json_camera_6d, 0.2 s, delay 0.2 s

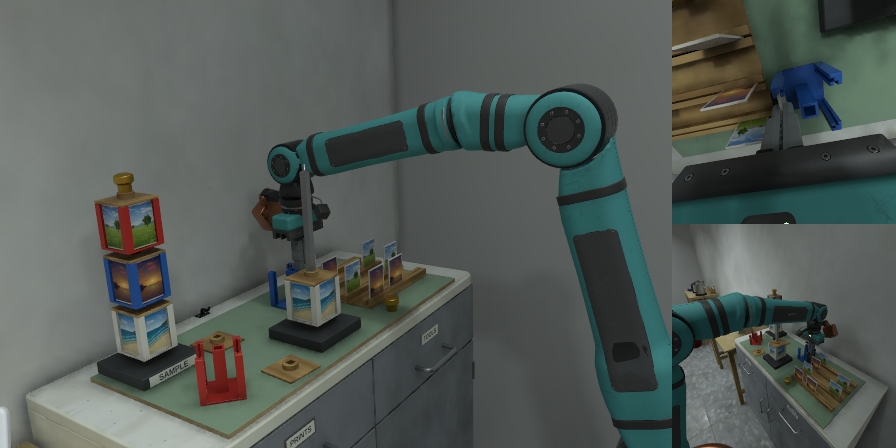R -74 90 1374, 5 97 25, -59 24 -77, 1. Camera 520, -6 -96 -26
{"arm": {"position": [-0.074, 0.090, 1.374], "rotation": [0.806, 0.107, -0.582, -0.589, 0.236, -0.773], "gripper": 0.001}}

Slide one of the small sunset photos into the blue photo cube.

{"arm": {"position": [-0.074, 0.094, 1.375], "rotation": [0.807, 0.111, -0.580, -0.588, 0.242, -0.772], "gripper": 0.013}}
